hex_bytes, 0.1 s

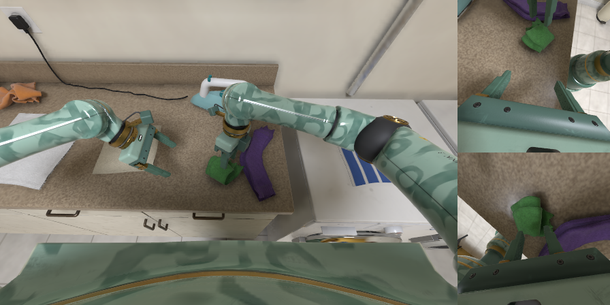R -1 491 279, -14 97 -18, 52 23 82, 40. L -177 463 268, 57 82 0, -1 1 -100, 89. Base. Head 0 58. Camera 1460, 0 85 53, 100 0 0

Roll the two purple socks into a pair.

7C57D07D378C7E175E9E0800800800800800800301800800800800800
